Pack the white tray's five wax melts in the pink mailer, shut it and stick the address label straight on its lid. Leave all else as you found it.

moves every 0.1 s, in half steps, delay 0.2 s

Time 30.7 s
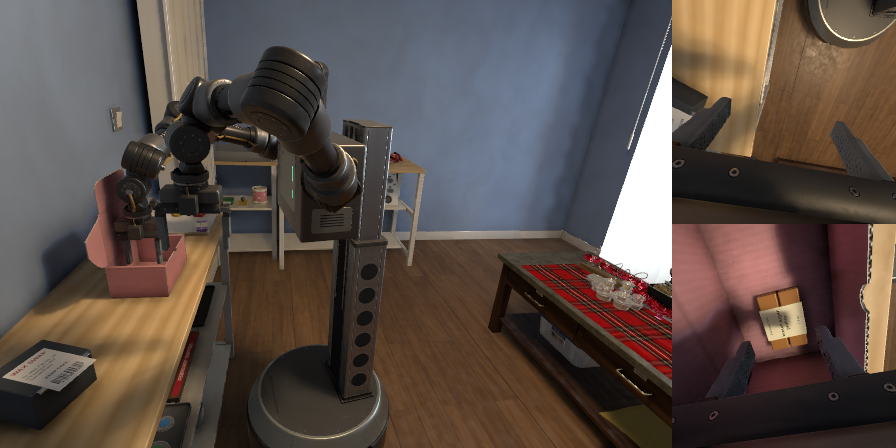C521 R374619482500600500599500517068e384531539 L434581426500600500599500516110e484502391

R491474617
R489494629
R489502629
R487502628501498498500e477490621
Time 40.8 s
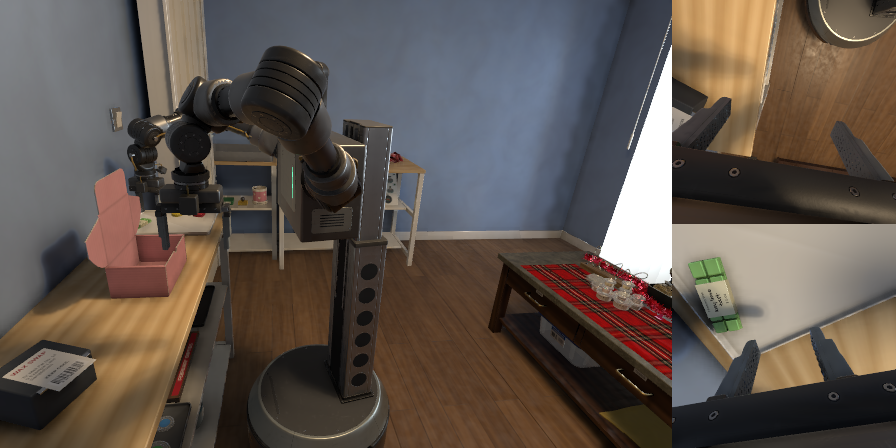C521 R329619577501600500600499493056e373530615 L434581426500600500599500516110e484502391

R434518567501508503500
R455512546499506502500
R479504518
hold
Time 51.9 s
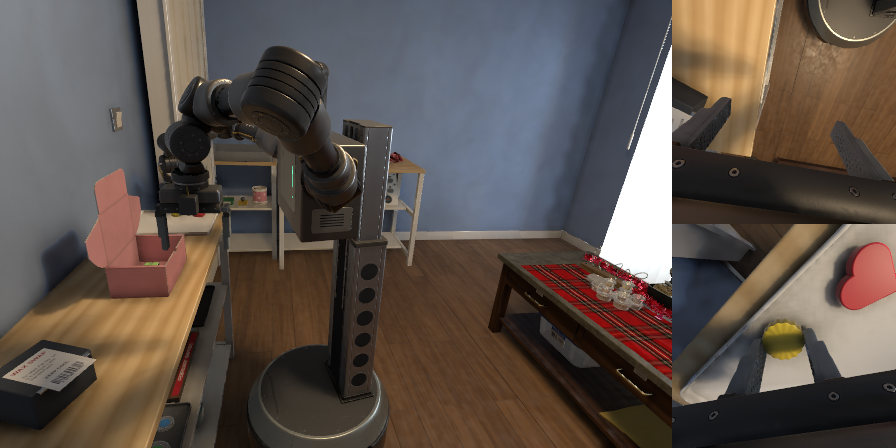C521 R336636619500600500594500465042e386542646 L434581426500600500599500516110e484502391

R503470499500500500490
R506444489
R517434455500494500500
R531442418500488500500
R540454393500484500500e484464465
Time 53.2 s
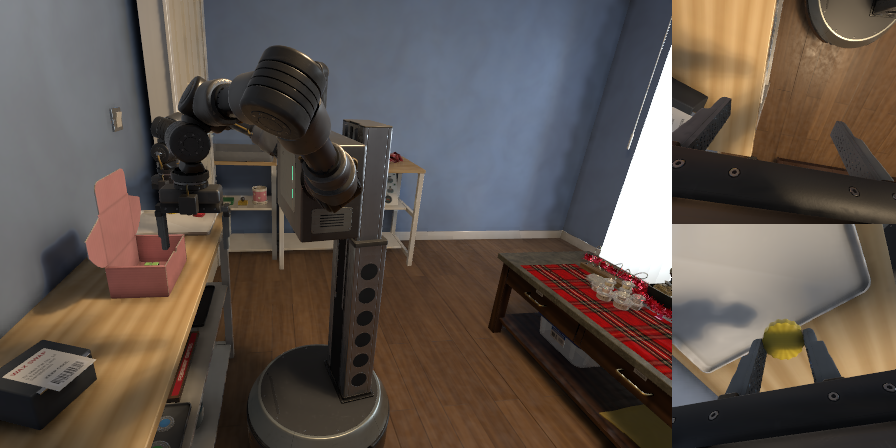C521 R355615570499600500599501489042e378527625 L434581426500600500599500516110e484502391

R544478380500482500500e486478396
R543480377498482499500e491480392
R537484375498482499500e497484387
R529490373500482500500e502492380
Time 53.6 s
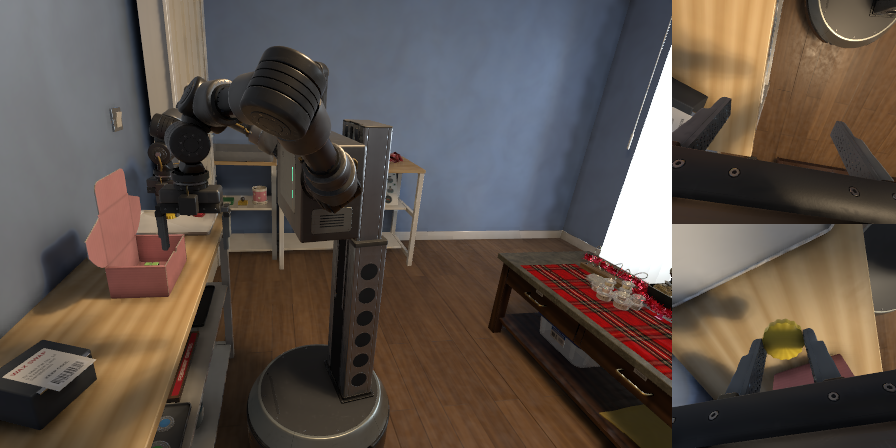C521 R366610541500600501600500504042e374519598 L434581426500600500599500516110e484502391

R523498373500484500500e509498379
R510506373498488499500
R501518382
R497560419
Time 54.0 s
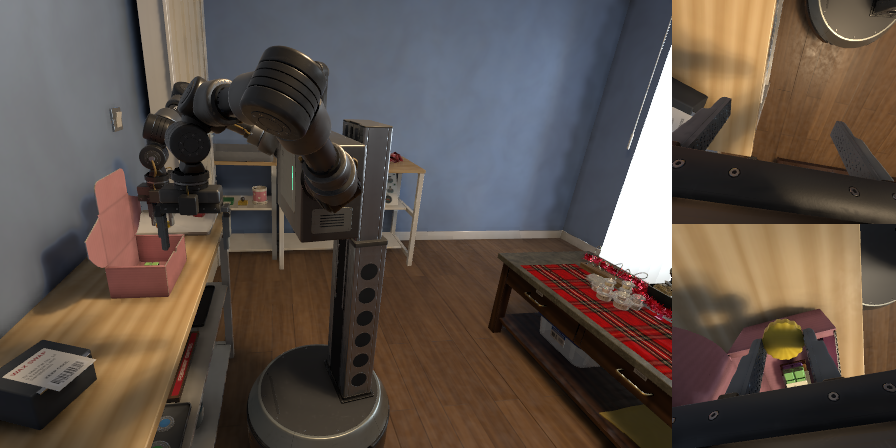C521 R371609514500600501599499515042e375519572 L434581426500600500599500516110e484502391

R497600463499498502500
R497608491
R497590503
R499568504
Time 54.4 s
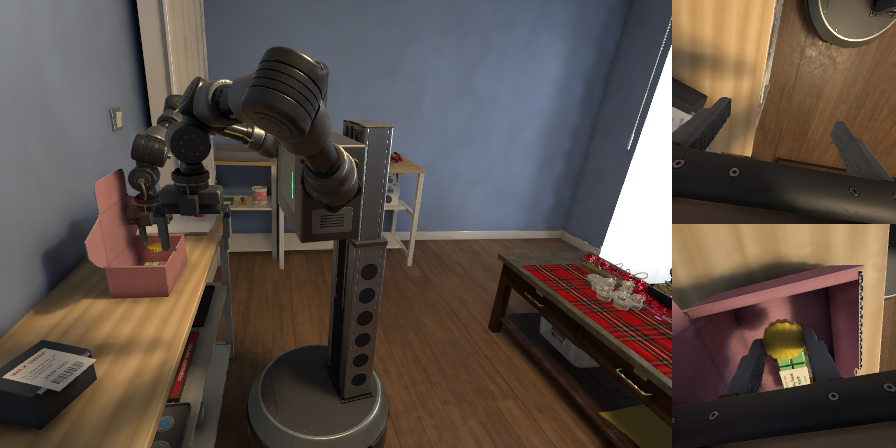C521 R370626503500600501599499517042e375531559 L434581425500600500599500516110e484502391

R501550503
R500524500
hold
hold
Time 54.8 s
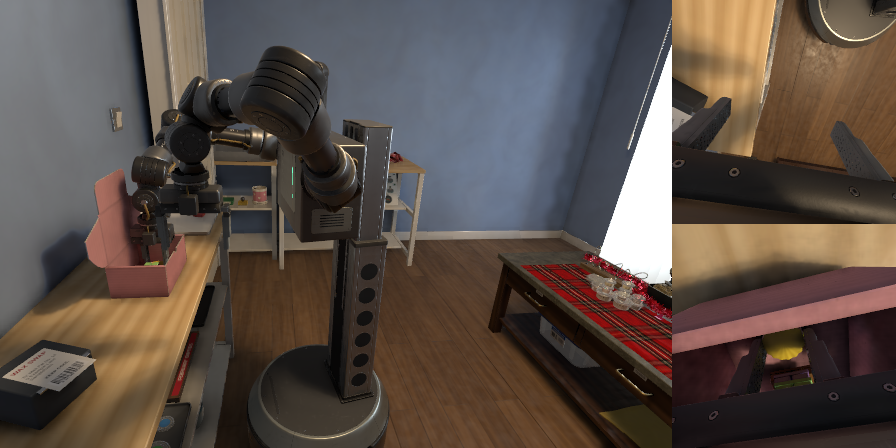C521 R370636503500600500599500517042e373539558 L434581426500600500599500516110e484502391

hold
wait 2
R500500500500500500527
hold
hold
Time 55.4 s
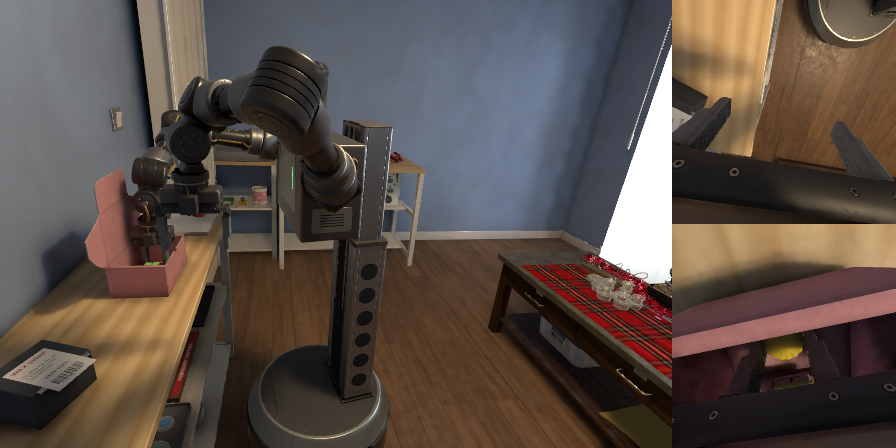C521 R370636503500600500599500517042e373539558 L434581426500600500599500516110e484502391

hold
hold
hold
R500484500
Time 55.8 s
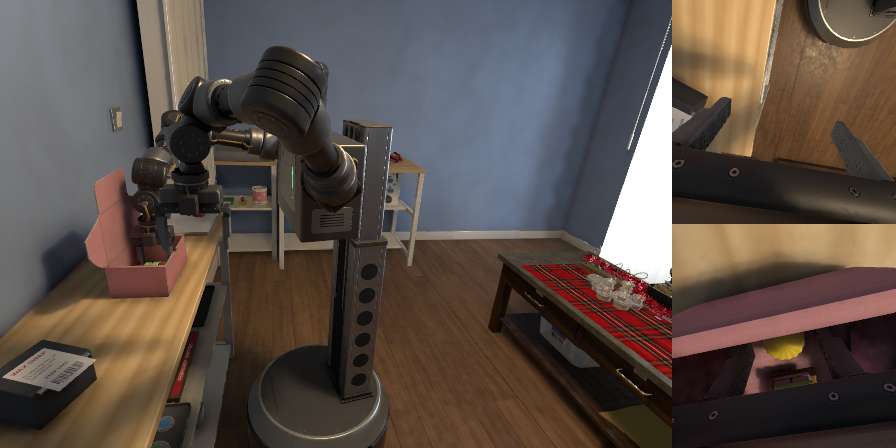C521 R370636503500600500599500517069e373539558 L434581426500600500599500516110e484502391

R500458500
R500424500
R502398501
R503392516
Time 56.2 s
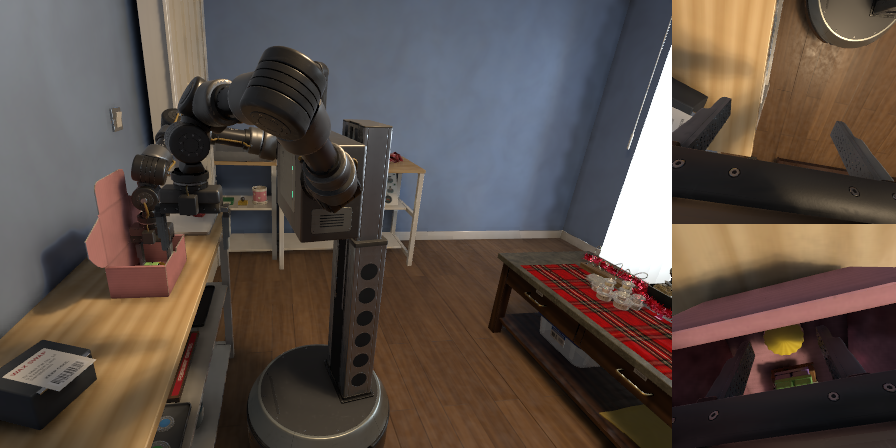C521 R370633503500600500599500517069e373537558 L434581426500600500599500516110e484502391

R505408544e508430553
R502438577501502498500
R495472606501504498500
R490496621500506500500
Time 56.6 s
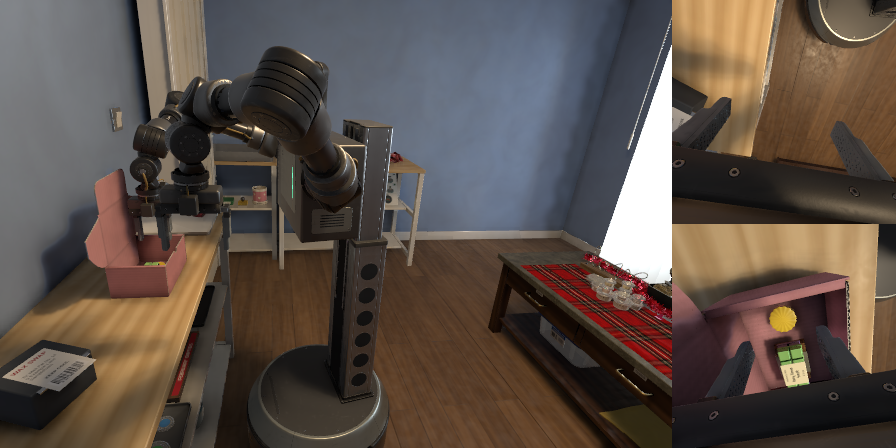C521 R371612507500600500599500517069e375523565 L434581425500600500599500516110e484502391

R485504623500506500500
R484506625501506498500e499502618
R485512621501508498500e507504614
R487516622502508501500
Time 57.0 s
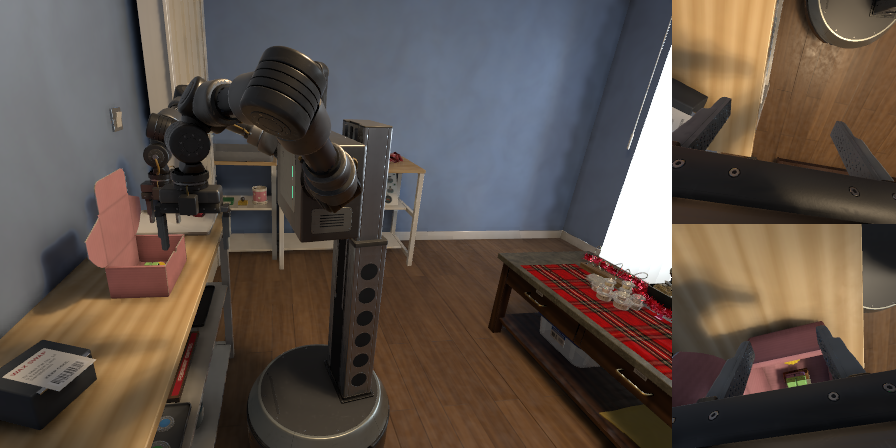C521 R368609534500600500599500513069e373520595 L434581426500600500599500516110e484502391

R486520624502508501500
R486522624500508500500
R488522620501506498500
R488522620502506501500e538520603
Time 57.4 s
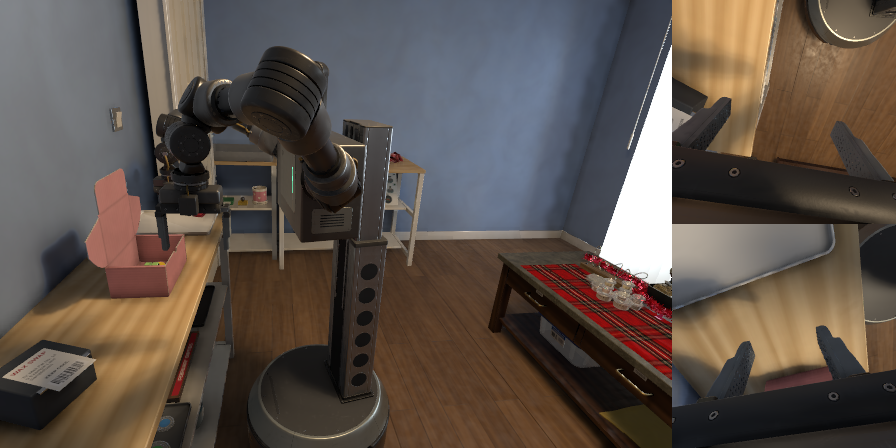C521 R365612559500600500600500507069e376524619 L434581426500600500599500516110e484502391

R487522622502508501500
R488520620500508500500
R487520622500508500500
R487522622502508501500
